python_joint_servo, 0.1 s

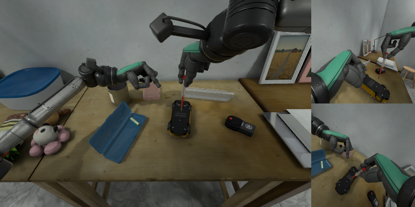R joints 133 42 -98 119 69 -72 76, 546 -46 210, 13 7 -99, 98 11 13, 0, tips 14 45 123, 26 59 127, 5 52 124, -10 43 56, -22 42 51. L joints 69 38 -46 80 130 -53 -22, 607 39 158, -29 -82 -49, -73 52 -45, 0, tips 21 -44 80, 18 -47 124, 6 -44 74, -10 -40 66, -22 -39 60. Torso joints 122. Base. Head 5 25. Camera 222 8 419, 74 7 -67, 8 -100 -2
right.servo_j([2.324, 0.740, -1.715, 2.072, 1.208, -1.254, 1.334])
right.gripper.move(0.000)
right.move_thumb(0.014, 0.045, 0.123)
right.move_index(0.026, 0.059, 0.127)
right.move_middle(0.005, 0.052, 0.124)
right.move_ring(-0.010, 0.043, 0.056)
right.move_little(-0.022, 0.042, 0.051)
left.servo_j([1.200, 0.664, -0.796, 1.404, 2.278, -0.932, -0.384])
left.gripper.move(0.000)
left.move_thumb(0.021, -0.044, 0.080)
left.move_index(0.018, -0.047, 0.124)
left.move_middle(0.006, -0.044, 0.074)
left.move_ring(-0.010, -0.040, 0.066)
left.move_little(-0.022, -0.039, 0.060)
torso.move(0.122)
base.move(0.000, 0.000, 0.000)
head.move(0.081, 0.429)

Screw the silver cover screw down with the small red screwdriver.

right.servo_j([2.322, 0.740, -1.716, 2.071, 1.206, -1.253, 1.335])
right.move_thumb(0.016, 0.054, 0.120)
right.move_index(0.022, 0.049, 0.123)
right.move_middle(0.006, 0.050, 0.123)
right.move_little(-0.021, 0.041, 0.051)
left.servo_j([1.134, 0.730, -0.805, 1.516, 2.346, -0.802, -0.209])
left.move_index(0.018, -0.048, 0.125)
left.move_middle(0.006, -0.043, 0.074)
head.move(0.078, 0.429)
